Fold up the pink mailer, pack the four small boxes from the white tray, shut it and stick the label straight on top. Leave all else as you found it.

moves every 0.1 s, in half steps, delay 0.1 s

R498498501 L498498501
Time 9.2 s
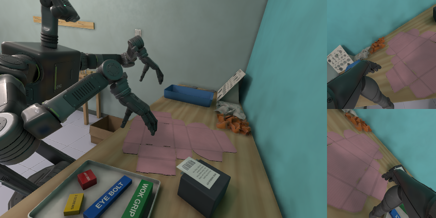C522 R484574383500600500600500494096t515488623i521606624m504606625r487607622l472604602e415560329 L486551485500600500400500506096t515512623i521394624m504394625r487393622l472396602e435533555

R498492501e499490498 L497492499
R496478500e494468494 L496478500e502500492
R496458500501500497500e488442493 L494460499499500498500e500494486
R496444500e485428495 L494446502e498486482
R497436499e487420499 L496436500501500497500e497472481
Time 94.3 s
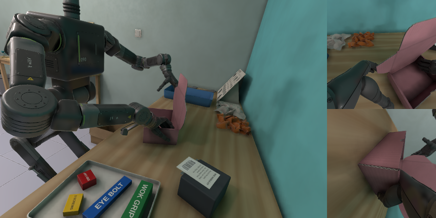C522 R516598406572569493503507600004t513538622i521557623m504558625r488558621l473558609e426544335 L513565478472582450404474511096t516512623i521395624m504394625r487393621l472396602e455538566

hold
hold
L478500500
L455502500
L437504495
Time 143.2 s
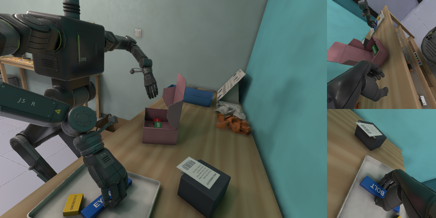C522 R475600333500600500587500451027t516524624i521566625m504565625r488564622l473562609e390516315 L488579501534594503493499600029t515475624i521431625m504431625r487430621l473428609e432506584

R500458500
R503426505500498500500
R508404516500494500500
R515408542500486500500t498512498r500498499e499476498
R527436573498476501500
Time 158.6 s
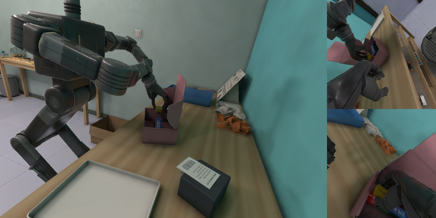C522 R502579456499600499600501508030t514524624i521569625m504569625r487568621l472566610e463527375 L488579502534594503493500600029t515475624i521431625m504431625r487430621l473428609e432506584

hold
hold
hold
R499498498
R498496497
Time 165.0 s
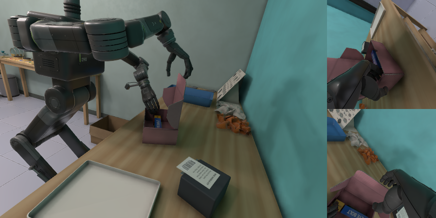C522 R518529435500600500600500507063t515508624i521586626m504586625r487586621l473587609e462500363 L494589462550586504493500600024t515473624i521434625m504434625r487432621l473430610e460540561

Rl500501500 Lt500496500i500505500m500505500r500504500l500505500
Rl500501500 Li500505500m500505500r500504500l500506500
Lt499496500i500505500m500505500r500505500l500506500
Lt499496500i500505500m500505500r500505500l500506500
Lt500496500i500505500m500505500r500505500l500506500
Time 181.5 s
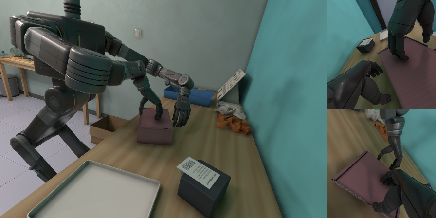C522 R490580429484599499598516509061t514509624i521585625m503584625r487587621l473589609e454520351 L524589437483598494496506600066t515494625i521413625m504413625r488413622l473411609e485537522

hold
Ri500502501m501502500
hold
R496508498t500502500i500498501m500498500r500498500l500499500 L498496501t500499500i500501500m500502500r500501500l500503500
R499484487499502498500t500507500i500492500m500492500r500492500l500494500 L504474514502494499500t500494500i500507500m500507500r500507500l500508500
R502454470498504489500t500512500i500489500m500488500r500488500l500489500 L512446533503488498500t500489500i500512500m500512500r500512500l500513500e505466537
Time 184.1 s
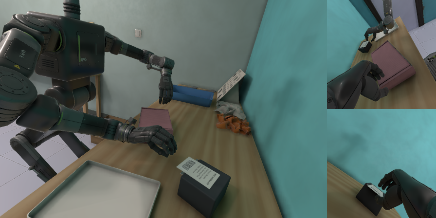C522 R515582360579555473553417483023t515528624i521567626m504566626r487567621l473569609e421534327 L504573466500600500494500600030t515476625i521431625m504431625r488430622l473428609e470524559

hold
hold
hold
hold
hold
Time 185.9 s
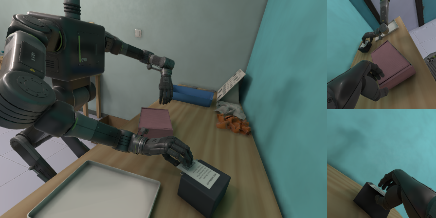C522 R528585354580553472550415483023t515528624i521567626m504566626r487567621l473569609e427536331 L505573466500600500494500600030t515476625i521431625m504431625r488430622l473428609e470524559

hold
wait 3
Rt500503501i500494500m500494500r500496500l500496500
Rr500495500l500495500
Rt500504500i500493499m500494499r500495500l500495500
Rt500505499i500493499m500494499r500495500l500495500
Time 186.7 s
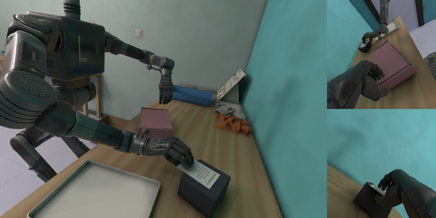C522 R528585354580553472550415483017t515529625i521562626m504562626r487564621l473566610e427536331 L505573466500600500494500600030t515476625i521431625m504431625r488430622l473428609e470524559

Rt500505500i500494500m500494500r500495500l500494500
Rm500495500r500495500l500494500
Rt500503500i500495500m500495500r500495500l500494500
Rt499505500i500495500m500495500r500495500l500494500
Rt500506500i500499500m500499500r500495500
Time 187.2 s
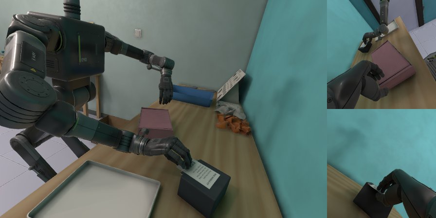C522 R528585354580553472550415483004t515535625i521555626m504554626r487557622l473557610e427536331 L505573466500600500494500600030t515476625i521431625m504431625r488430622l473428609e470524559

Rm500500499r500496500
Rt500505498i500494498m500496498r500494500l500495500
Rt501508496i499489496m500493497
Rt501513495i499486496m500492497r501497499
Rt501514495r501497499
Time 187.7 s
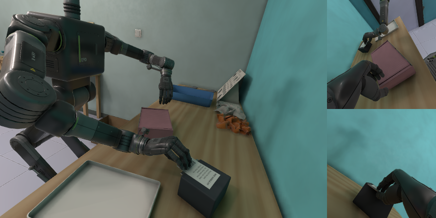C522 R528584354580553472550415483000t515538624i521553626m504553626r487550622l473550610e427535331 L505573466500600500494500600030t515476625i521431625m504431625r488430622l473428609e470524559

Ri499489496
R498504501501498502500i498490496
Rm501496498
hold
R498504501501500502500
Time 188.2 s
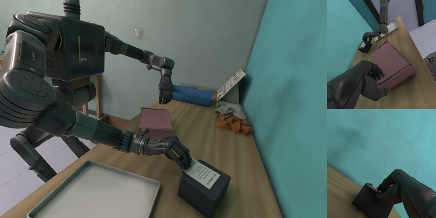C522 R528584354581552472550415483000t515539624i521551626m504551625r487548622l473549610e427535331 L504573466500600500494500600030t515476625i521431625m504431625r488430622l473428609e470524559

hold
hold
hold
R497500502
R497490502
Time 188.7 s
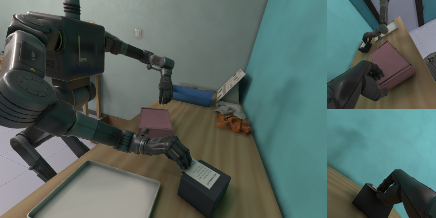C522 R528584354581552472550415483000t515539624i520551626m504551625r487548622l473549610e427535331 L504573466500600500494500600030t515476625i521431625m504431625r488430622l473428609e470524559

R494468502
R486430504
R478396510e474448467
R473382517500496500500i500495498r500499499e471442466
R469396534500492500500e473450472
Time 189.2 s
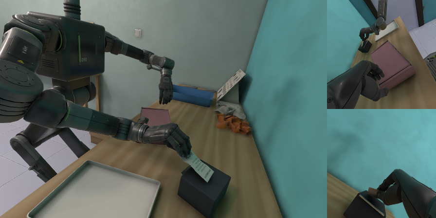C522 R526570355580553473550415483000t514539624i520549625m504551625r488547621l473549610e424530327 L504573466500600500494500600030t515476625i521431625m504431625r488430622l473428609e470524559

R464424563499482503500e478468481
R460456590499474503500e489482490
R460480604500468504500e499494498 L498498501
R460492609500468504500e507500503
R460498611500466504500e512506507
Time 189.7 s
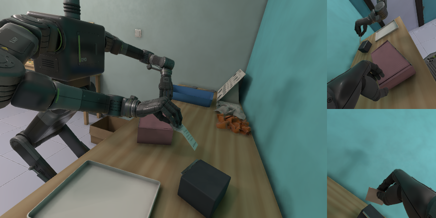C522 R517557373582555487555417492000t514539624i521549625m504551625r488546620l473549610e419522322 L505573466500600500494500600030t515476625i521431625m504431625r488430622l473428609e470524559

R460496611499466503500e515508509
R461498610499466503500e521506510
R461498610500466504500e527506516
R461498610500466504500e531506518
R461496610500466504500e535508521
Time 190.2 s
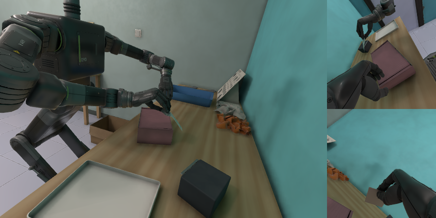C522 R508557401581558510558419508000t514539624i521549625m504551625r488546620l473549610e424524325 L505573466500600500494500600030t515476625i521431625m504431625r488430622l473428609e470524559

R461498610499466506500e539508525
R463498609500468504500e544508529
R461496610500466504500e546508535
R467498593500472504500t503513495i500496498m500497499e539508532
R479498556499482503500e525504520
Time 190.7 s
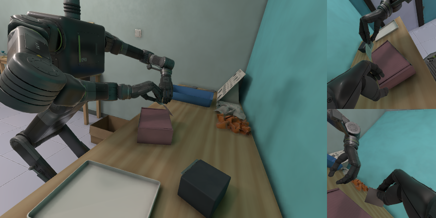C522 R499557428573561531556421524000t514539624i521549625m504551625r488546620l473549610e434526331 L505573466500600500494500600030t515476625i521431625m504431625r488430622l473428609e470524559

R491498520
hold
hold
hold
hold
R498498497
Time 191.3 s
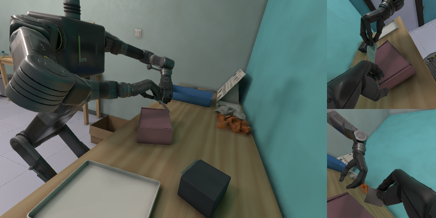C522 R497557433571562534556421527000t515539624i521548625m504551626r488546620l473549610e437526334 L505573466500600500494500600030t515476625i521431625m504431625r488430622l473428609e470524559

hold
hold
hold
R493504500511508502500
R489510502524516504500
R487514501531522504500
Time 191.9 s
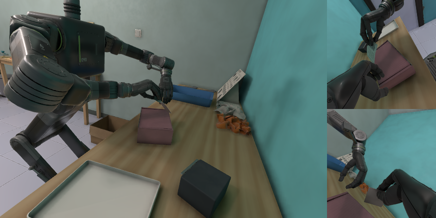C522 R497557432571561534556421525000t515539624i521548625m504551626r488546620l473549610e436527334 L505573466500600500494500600030t515476625i521431625m504431625r488430622l473428609e470524559

R488514500531522504500
R488514500529522505500e497550525
R488514500529520505500e497546525
R491508501519514504500
hold
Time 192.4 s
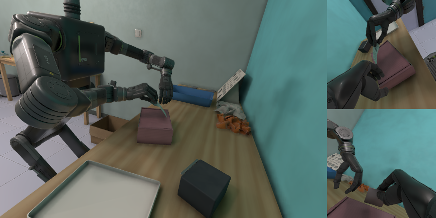C522 R494561433575556536561421495000t515539624i521548625m504551626r488546620l473549610e435540339 L505573466500600500494500600030t515476625i521431625m504431625r488430622l473428609e470524559

R497498499502502499500
Rt504514495m500496498
hold
hold
R506512498
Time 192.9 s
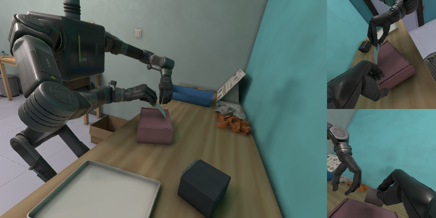C522 R494561433576555536562422489000t515539624i521549625m504551625r488546620l473549610e435542340 L505573466500600500494500600030t515476625i521431625m504431625r488430622l473428609e470524559

R513526499
R506534498
R492532498
R477534498e489514502
R472538497e487516501 L498498494
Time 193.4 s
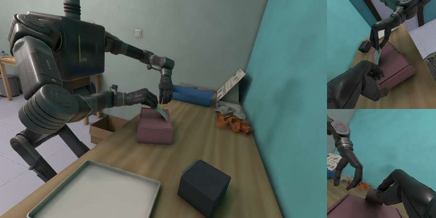C522 R495567433576555536561422490000t515539624i521549625m504551625r488546620l473549610e434545341 L505573466500600500494500600030t515476625i521431625m504431625r488430622l473428609e470524559

R472542497e486518504 L501504476
R475542497e485522502 L501510454
R482540497e488518503 L505514440
R485534498 L505514440
R492520498 L505508459
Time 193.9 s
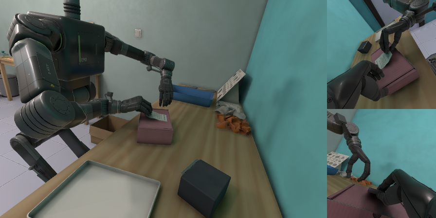C522 R489577432576555536561422490000t515539624i521549625m504551625r488546620l473549610e430549342 L505575459500600500494500600030t515476625i521431625m504431625r488430622l473428609e474526553

hold
R497502499
hold
Rt503513495i499497498r501496498 L497498499
L499500479
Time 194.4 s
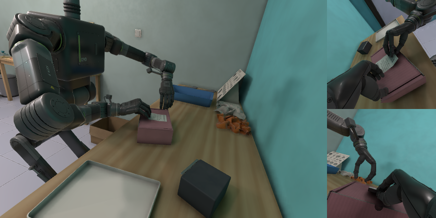C522 R488579432576554536561421490000t515539624i521549625m504552626r487549621l473549610e430550342 L506577454500600500494500600030t515476625i521431625m504431625r488430622l473428609e476528549

L502502447
L504504417
L504504402
L504510417
L502516447e518506453
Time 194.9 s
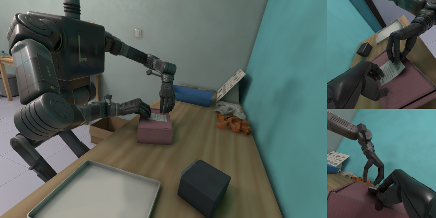C522 R488579432576554536561421490000t515539624i520549625m504551626r487549621l473549610e430550342 L507578441500600500494500600030t515476625i521431625m504431625r488430622l473428609e482530538

L500524478
L498524494
Ri500498499m500497499r501495498 L497520499
L498514501
hold
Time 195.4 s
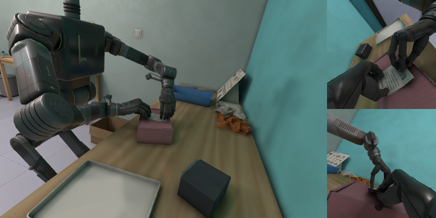C522 R488579432576554536561421490000t515538624i520549625m504551626r487549621l473549610e430550342 L507581434500600500494500600031t515477625i521431625m504431625r488430622l473428609e484532532

Lt500498499
Rt503513496r502494497
Rt502510497i500499500m500497499r502495498 Lm501499500
Rt501503499m500499500r500498499
Rt500499500i500501500m500501500r499500500l500501500 Lt500494499i500502500m500501500
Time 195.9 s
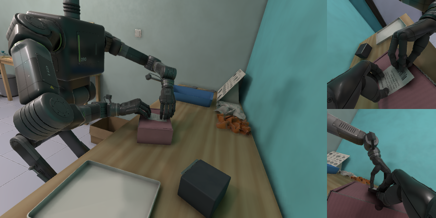C522 R488579432576554536561421490000t515538624i521549625m504552626r487549621l473549610e430550342 L507581434500600500494500600032t515477624i521431625m504431625r488430622l473428609e484532532

Rt500499500m500502500r499501500l500502500 Lt500489498i500504499m500502499
Rt500499500i500502501m500502500r500502500l500503500 Lt501484497i500507499m500504500
Rt500499499i500505501m500503500r500503500l500503500 Lt501488498m500503500
Rt500495499i500506500m500507499r500507500l499507500 Lt500495499m500501500
Rt500488500i500517501m500511499r500512500l500516500 Lt499512503i500497501m500496501
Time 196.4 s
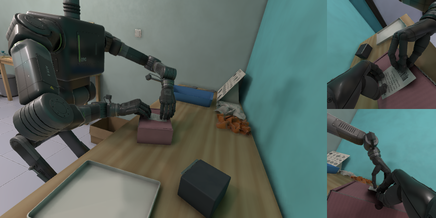C522 R488580432576555536561422490001t515535624i521549625m504554626r487551622l473552610e429550342 L507582433500600499494501600015t516464622i521434625m504434624r488430622l473428609e484532532

Rt500482500i500520501m500511500r500517500l500514500 Li500495501m500495501
Rt500483500i500514500m500510500r501512500 L497510507t499512502i500494501m500494501
Rt500483500i500507499r501508500l500507500 Lt499511502i499494501m500495502
Rt500484500 Lt498511502
Rt500483501r500501500 Lt498511502i500495501m499497502
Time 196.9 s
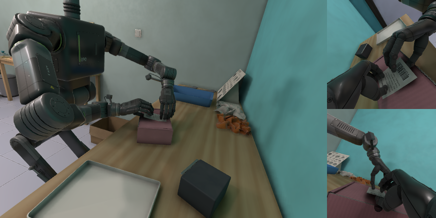C522 R489579432576554536561421489027t515526623i521568625m504569625r487569622l473568610e430550342 L507582434500600499494501600025t516471623i521432625m504431625r488430622l473428609e484532532

hold
Rt500483502 Lt498510502
R489504502t500482502
R484502501t500482502 Lt498509501i500500501
R472500501t500482501 Li500502500m500497501
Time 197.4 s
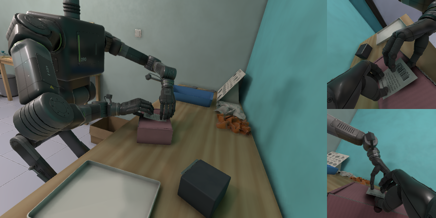C522 R489578432576554536561421489031t515523623i521570625m504570625r487570622l473572610e430550342 L507581433500600499494501600031t515475624i521427626m503430625r488430622l473428609e484532532

R464498499t499483501 Li500503499
R457496499 Li500503499
R460496497t498487501e487502491 Lt496504500m500498501
R476498499t498490501
R488500500t498493500 Lt495503500
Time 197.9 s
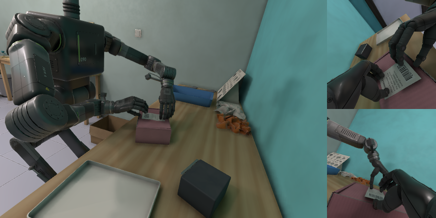C522 R481577431576554536561422489039t516515624i521570625m504570625r487570622l473572610e426551341 L507581433500600499494501600033t517479625i521431625m504430625r488430622l473428609e484532532

Rt500507500 Lm501499501
Rt500514499 Lt495502500
Rt500514499 Lt495501500
Lt495500500
Rt500504500 Lt495499500
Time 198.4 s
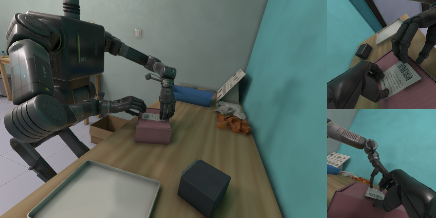C522 R480577431576555536561422489035t515520624i521570625m504570625r487570622l473572610e426551340 L507581433501600499493501600034t515479625i521431625m504430625r488430622l473428609e484532532

R504500502 Lt496498500
R504502502
Lt498497500m500501500
Lm499501500
Lt499497500
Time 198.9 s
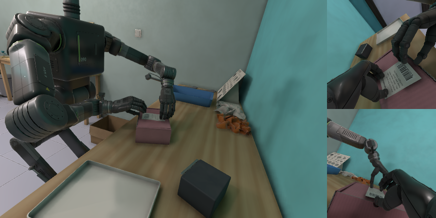C522 R480577432576554536561422490031t515524624i521570625m504570625r487570622l473572610e427551341 L507581434501600500494500600033t513478625i521431625m504429626r488430622l473428609e484532532

Lt499496500
R501496483491500501500 Lt500496500m500501500
R500494452476498499500
R504490424463496498500e473436439 L495506503t501496499m500502500
R507490407459496495500e464424433 L484492505
R520488402466502498500e461424439 L464486504t501496499
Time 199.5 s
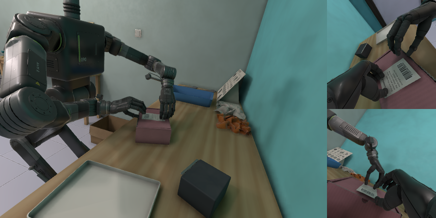C522 R480576422576559528561421504031t515524624i521570625m504570625r487570622l473572610e424545334 L507581434500600500494500600030t513476624i521431625m504431625r488430622l473428609e484532532

R537488398478508500500e459434450 L439490501t501500500
R554486399488514500500e464444462 L435504499t501501500m500499500
R563488398494518499500e470454472 L458520501t501502501
R567486398497520499500e476460477 L487520501
R569488399500520500500e479466482
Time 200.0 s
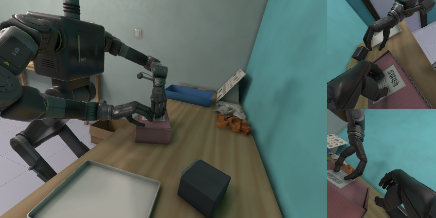C522 R491574397578562512561421510031t515524624i521570625m504570625r487570622l473572610e415530323 L496582434500600500494500600029t515475624i521431625m504431625r488430622l473428609e482533535

R556490417500516500500e485476488 L498504501t500501500
R530492455 L498488501
R509498487500504500500 L478484500
L447488498
L435508499
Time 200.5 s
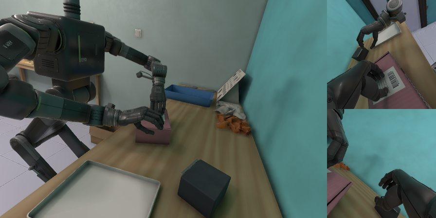C522 R501573383579562505562421504031t515524624i521570625m504570625r487570622l473572610e412525320 L494580434500600500494500600030t515476624i521431625m504431625r488430622l473428609e482532535

L455520500
L484520501
hold
L499498503t501499500
L501474502
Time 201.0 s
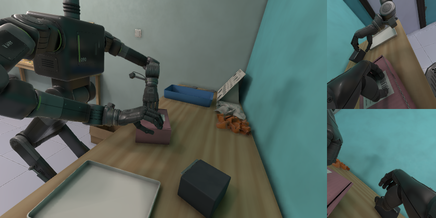C522 R500572383579562505561421504031t515524624i521570625m504570625r487570622l473572610e412525320 L487582433500600500494500600031t514477624i521431625m504431625r488431622l473428609e481534535

L501462502m501500500
hold
hold
hold
L498498501m499500500
hold
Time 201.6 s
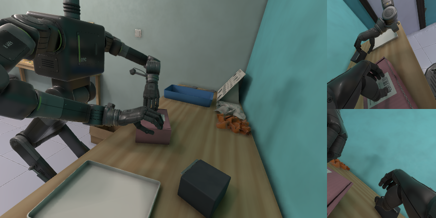C522 R500573383579562505561421504031t515524624i521570625m504570625r487570622l473572610e412525320 L487577433500600500494500600030t515476624i521431625m504431625r488431622l473428609e482532535

hold
hold
R498498504
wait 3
R498494494t500496500i500504500m500504500r500504500l500504500 L491474534500490500500t500503500i500497500m500497500r500497500l500498500
R499492487t500491500i500509500m500509500r500510500l500510500 L484452567500482500500t500509500i500491500m500492500r500491500l500492500
R500490481t500486500i500514500m500514500r500512500l500514499 L485444595500476500500t500514500i500486500m500487500r500486500l500488500
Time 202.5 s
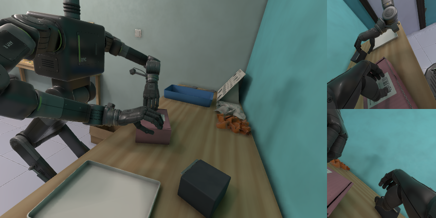C522 R500573383579562505562421504032t515523624i521571625m504571625r487571622l473573610e412525320 L486576434500600500492500600031t515476624i521431625m504430625r488430622l473427609e482532537

R499490484t500483500i500516500m500516500r500514500l500513499 L490456604500474500500t500517500i500483500m500484500r500484500l500486500e452460599
R501490483t500482500i500517500m500517500r500517500l500513498 L498468608500472500500t500518500i500483500m500483500r500485500l500487498
R500492481t500482500i500517500m500517500r500516500l500513496 L503474609500472500500t500518500i500485500m500482500r500484499l500487496
R500492481t500484499i500513500m500517500r500518500l500512495 L506478610501474502500t500517499i500487500m500482500r500483499l500486494
R501492483t500489499l499510495 L506480610501474502500t500512498i500491499r500489500
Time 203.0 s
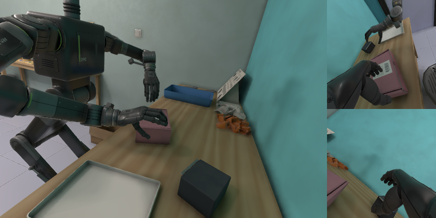C522 R500571379579562505562421504082t515498625i521596625m504595625r487594622l473594607e408523319 L485566458501600499471501596080t515501625i521406626m503406626r487407622l473407608e469523560

R501494487i500505499 L506478610500474500500i500494499r500494500l499494497
L505480604500474500500i500496499r500497500
Rr500501500 L504486569
L501494531503492501500
hold
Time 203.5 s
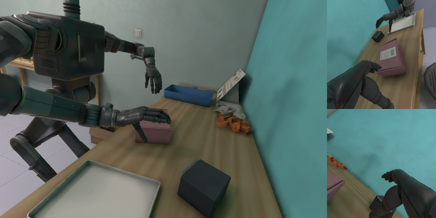C522 R500570376579561505561421504096t515488623i521605624m503606625r487606622l472603603e406521318 L486562483500600499452501588096t515513623i521395624m503394626r487394622l472396603e448513578

hold
hold
hold
hold
hold
